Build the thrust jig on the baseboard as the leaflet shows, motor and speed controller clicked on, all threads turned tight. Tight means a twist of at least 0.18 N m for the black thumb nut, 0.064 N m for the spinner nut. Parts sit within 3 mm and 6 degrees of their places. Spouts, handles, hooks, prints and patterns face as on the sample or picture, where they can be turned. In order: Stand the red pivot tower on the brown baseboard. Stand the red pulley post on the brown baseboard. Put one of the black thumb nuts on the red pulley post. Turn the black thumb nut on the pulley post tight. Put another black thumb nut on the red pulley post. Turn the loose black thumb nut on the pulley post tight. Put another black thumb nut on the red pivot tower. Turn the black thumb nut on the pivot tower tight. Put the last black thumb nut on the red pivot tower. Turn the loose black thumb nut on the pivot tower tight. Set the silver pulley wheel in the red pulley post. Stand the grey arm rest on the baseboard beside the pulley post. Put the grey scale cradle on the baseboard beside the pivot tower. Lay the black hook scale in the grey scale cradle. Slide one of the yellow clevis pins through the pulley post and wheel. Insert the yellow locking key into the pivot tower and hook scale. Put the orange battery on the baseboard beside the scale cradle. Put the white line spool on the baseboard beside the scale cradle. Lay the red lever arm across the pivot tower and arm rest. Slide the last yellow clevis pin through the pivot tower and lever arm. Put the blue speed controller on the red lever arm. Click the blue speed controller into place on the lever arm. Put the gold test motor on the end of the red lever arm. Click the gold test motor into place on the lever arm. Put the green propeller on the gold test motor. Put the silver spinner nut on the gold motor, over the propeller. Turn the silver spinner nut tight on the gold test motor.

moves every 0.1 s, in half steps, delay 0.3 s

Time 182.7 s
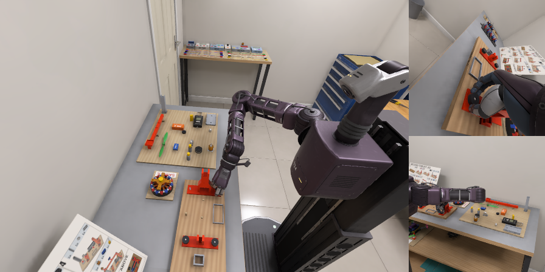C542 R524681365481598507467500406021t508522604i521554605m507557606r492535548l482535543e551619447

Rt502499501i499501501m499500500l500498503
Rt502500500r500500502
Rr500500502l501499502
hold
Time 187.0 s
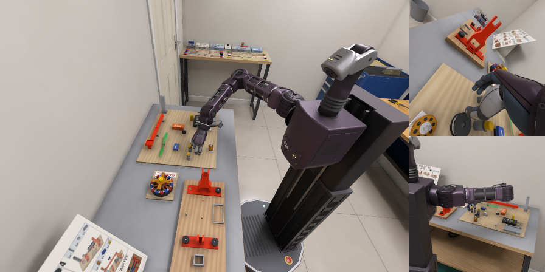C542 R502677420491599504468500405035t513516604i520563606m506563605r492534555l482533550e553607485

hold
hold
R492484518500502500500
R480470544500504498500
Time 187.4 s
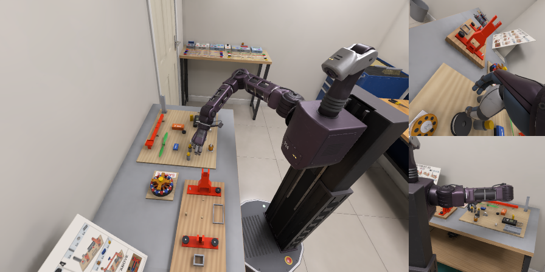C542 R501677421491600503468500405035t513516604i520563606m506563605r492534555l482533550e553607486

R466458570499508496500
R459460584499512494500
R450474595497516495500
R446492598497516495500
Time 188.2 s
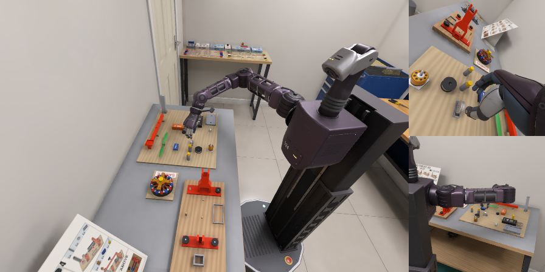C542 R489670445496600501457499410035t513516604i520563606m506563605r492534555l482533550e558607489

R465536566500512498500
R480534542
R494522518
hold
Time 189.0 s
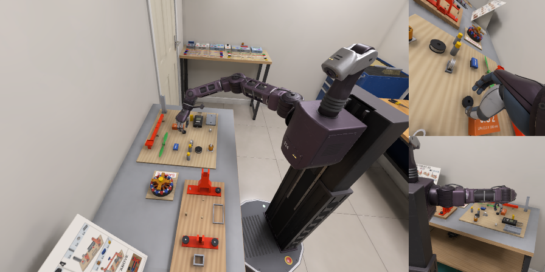C542 R478680467500600500446500416035t513516604i520563606m506563605r492534555l482533550e550612483

hold
hold
hold
R501496498
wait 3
R502512500
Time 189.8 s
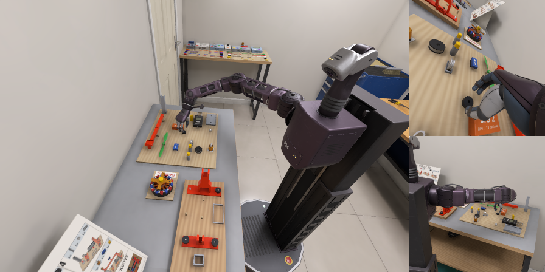C542 R477679467500600499445500416035t513516604i520563606m506563605r492534555l482533550e550612483

R500524502
R500532502
R502528500
R501516498
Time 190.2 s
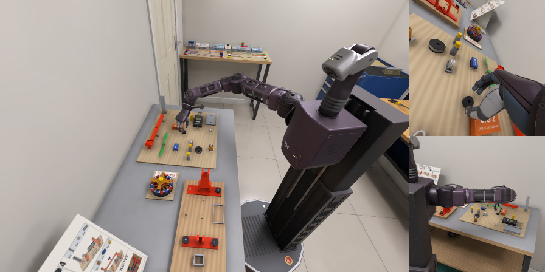C542 R477681467500600499445500416035t513516604i520563606m506563605r492534555l482533550e549612483

R501506498
hold
hold
hold
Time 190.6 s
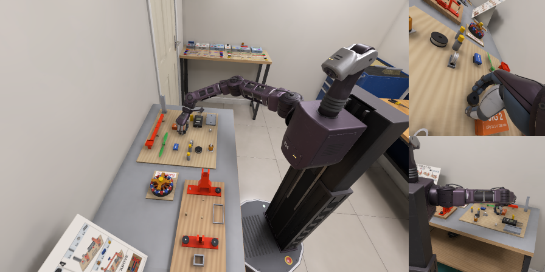C542 R477685467500600499445500416035t513516604i520563606m506563605r492534555l482533550e548615481

Rt500504501i500493500m500495500
hold
Rt500505500i500493500m500494500
Rt500506500i500493500m500494500
Rt500506500i500493500m500494500
Rt500500499i500498500m500494500
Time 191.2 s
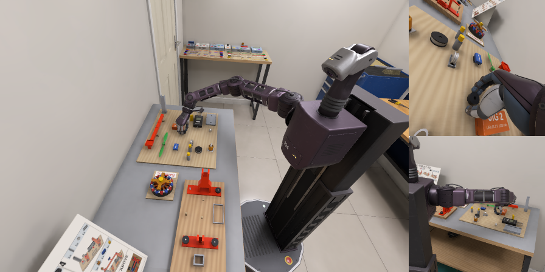C542 R477686467500600499445500416028t513518605i520558606m505560606r492534555l482533550e548616481

Rt500504499i499496499m500498499
Rt501510497i499495498m500498498r500500499l501500499
Rt501515497i499493498m500497498r500500497l501500498
Rt501511497i499495498
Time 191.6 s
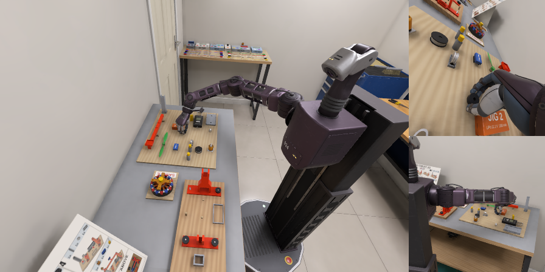C542 R477686467500600499445500416021t512520605i521553606m506554606r492534555l482533550e548616481

Ri499494498l501500498
Rt502510498r500500498l501500498
Rr500500498
Rr500500498l500500498
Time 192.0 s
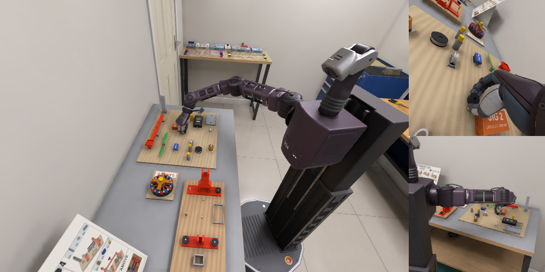C542 R477686467500600499445500416019t512522604i521553606m506554605r492534553l482533548e548616481

Rt501511497r500500498l500500498
R503494497i498493498m499495498r500500498
R504480491r500500498
R505466478502498501500t502512497r500501498l500501499
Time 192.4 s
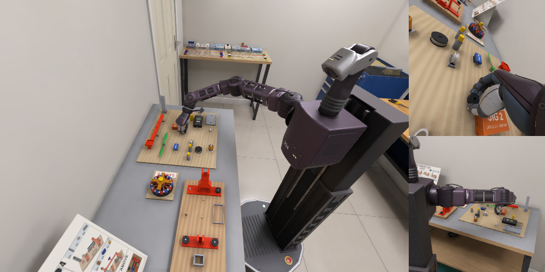C542 R477686467500600499445500416019t513522605i521553606m506554605r492534551l483533546e548616481

R508454451500496502500
R512452423500494500500
R517452403500492500500e504468507
R519456394500490500500t501513497i499492498r500501499l500501499
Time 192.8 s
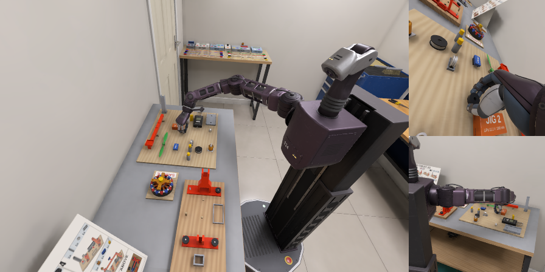C542 R477683466500600500445500416019t512522604i520553606m505554605r492534549l482533544e549614482

R520462390500488500500
R520468390500486498500
R520476390500484498500i498492497m500495498
R521480387498484500500
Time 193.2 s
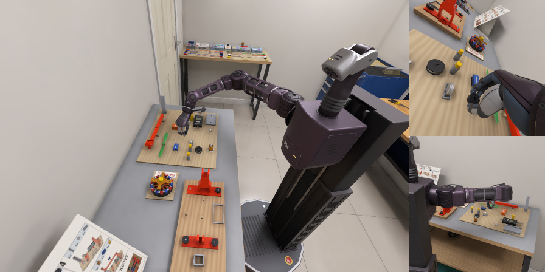C542 R480674449499600500450500414019t513522604i520553606m505554605r492535548l482534543e551608484

R521488387498484500500e465484468
R521492387498486500500e457478459
R519498386500486500500e456484455
R519502386500486500500e451490446
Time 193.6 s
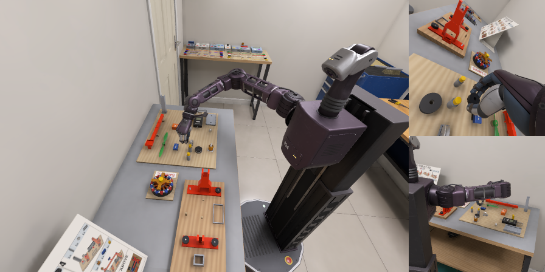C542 R484669427500600500459500409019t512522604i520552606m505554605r492536547l482535543e546605480

R518504384500488500500e450496440
R518508384500490500500e450496434
R516512385500490500500e453496429
R517512386498490500500e453494419
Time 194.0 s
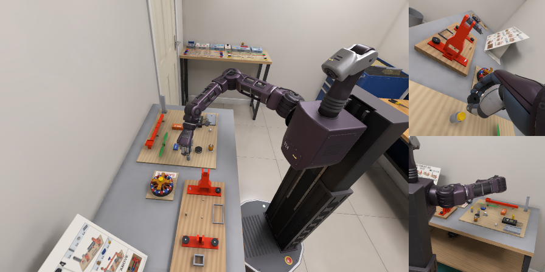C542 R487668405500600500468500405019t512522604i520552606m505554605r492536547l482535543e537602471

R515514389498492500500
R513514398
R510522425500498500500
R508526457
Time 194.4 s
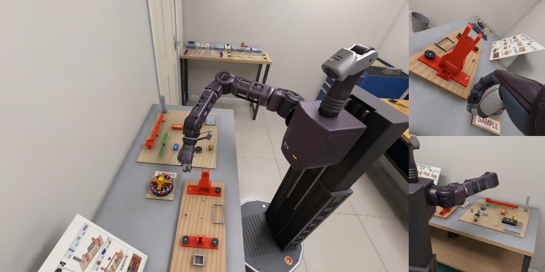C542 R490670383500600500475500403019t512522604i520552606m505554605r492536547l482535543e528601457

R504520484
hold
hold
R501498498
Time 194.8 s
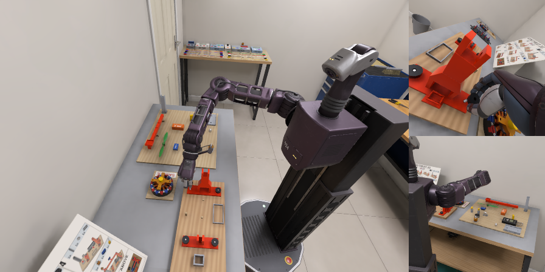C542 R492675368501600500477500403019t512522604i520552606m505554605r492536547l482535543e522602444

hold
hold
hold
hold
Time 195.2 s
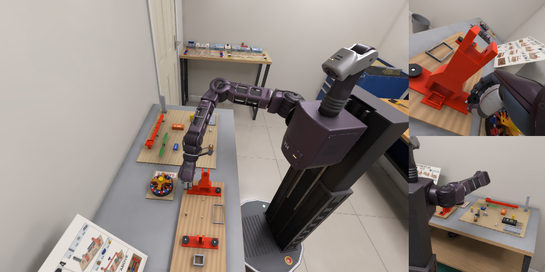C542 R492676367500600500477500403019t512522604i520552606m505554605r492536547l482535543e522603444

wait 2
R504504499
R506508499
R505510497
R503506497
R501504498
R502504500
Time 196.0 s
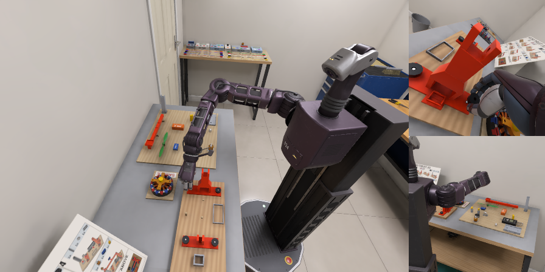C542 R492677367500600500477500403019t512522604i520552606m505554605r492536547l482535543e522603444

R502506500
R504506499
hold
hold
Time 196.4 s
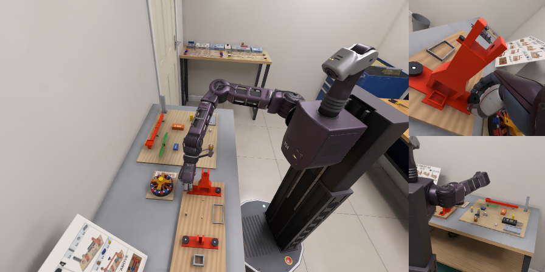C542 R492678367500600500477500403019t512522604i520552606m505554605r492536547l482535543e522604443

hold
Rt500513497m500496499
hold
hold
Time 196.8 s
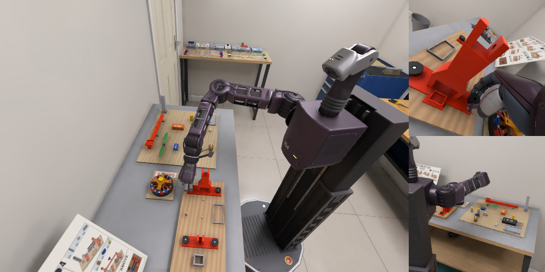C542 R493678367500600499477500403019t512522604i520552605m505553604r492536547l482535543e522604443

R502502500
R502500500
hold
R500500502
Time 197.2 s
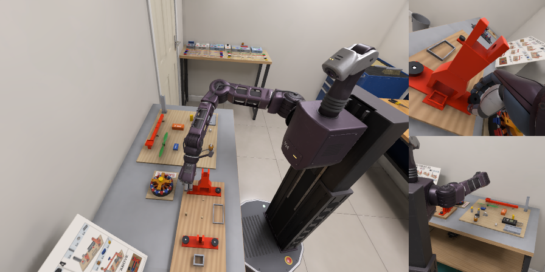C542 R493678367500600499477500403019t511522604i520552605m505554605r492536547l482535543e522604443

R500500500
R500500498t503513497i499493498
R501500496
R503500495
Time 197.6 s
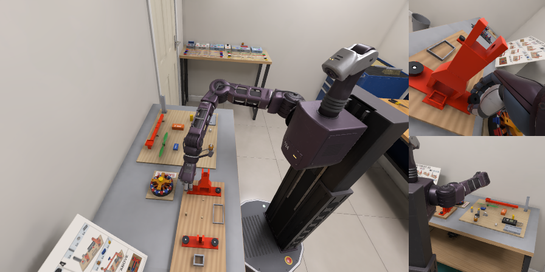C542 R492678367500600500477500403019t511522604i520552605m505554605r492536547l482535543e522604443

hold
R505500497
R506500499
R504498501
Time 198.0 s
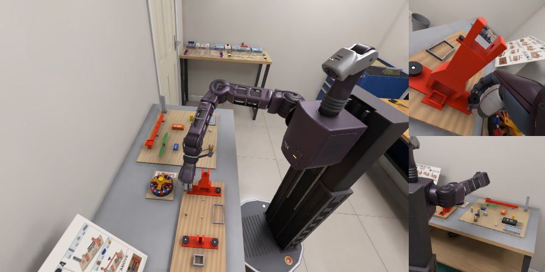C542 R492678367500600500477500403019t512522604i520552606m505554605r492536547l482535543e522604443

R503498503
hold
R502500500
hold
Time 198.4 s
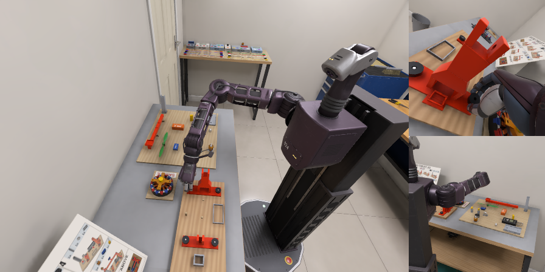C542 R493678367500600500477500403019t512522604i520553606m505554605r492536547l482535543e522604443

R501502498
R501504498
hold
hold
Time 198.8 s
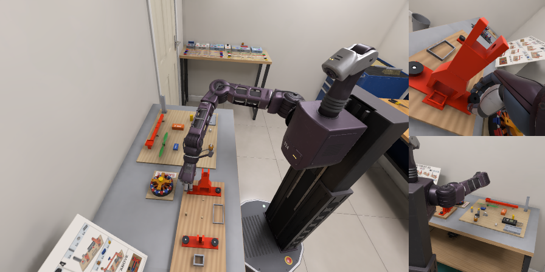C542 R493678367500600500477500403019t512523604i520553606m505555605r492536547l482535543e522604443

hold
R504504499
R502508500
R502510500
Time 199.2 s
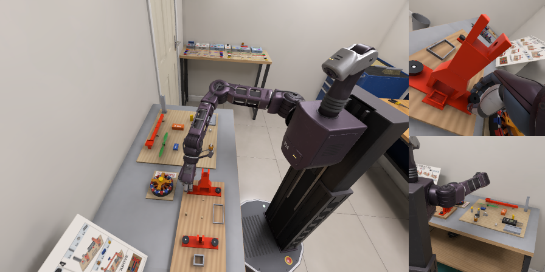C542 R492679367500600500477500403019t512522604i520553606m505555605r492536547l482535543e522605443

R502508500
R504502499
R504498499
hold
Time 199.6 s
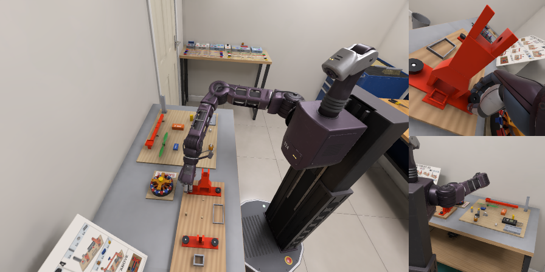C542 R492680367500600500477500403019t512523604i520553606m505555605r492536547l482535543e522606443

hold
Re498496499
hold
hold
hold
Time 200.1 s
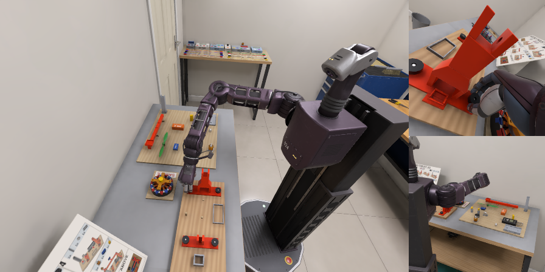C542 R492680367500600500477500403019t512523604i520553606m505555605r492536547l482535543e522606443

Rt502509497i499493498m500495498
Rt501503499i500498499m500498499
Rt500499500i500501500m500501500
Rt500497500i500503500m500503500
Rt500496500i500505500m500505500
hold
Rt500499500i500505500m500502500r500500501l500500501
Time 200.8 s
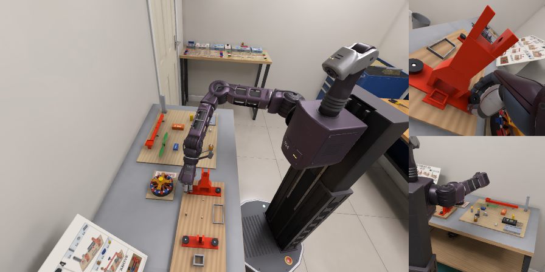C542 R493680367500600500477500403021t511521604i521554606m505556605r492536547l482535543e522605443

Rt501500500i499503500r500500503l500500502
R502498500500498500500t501501500i499501500r500499503l501498503
R502498500500488500500r500498505l500498504
R500498500500478502500r500499504l500499502
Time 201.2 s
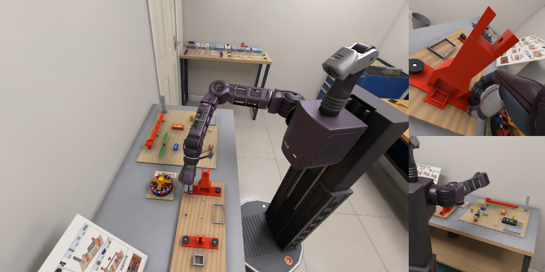C542 R493680367500600500477500403029t511518604i521560606m505560605r492536548l482535543e522605443

R500498500500470502500r500499504l500500501
R500496498500472502500l500500501
R488498486500482500500
R482498478500492500500l500500501
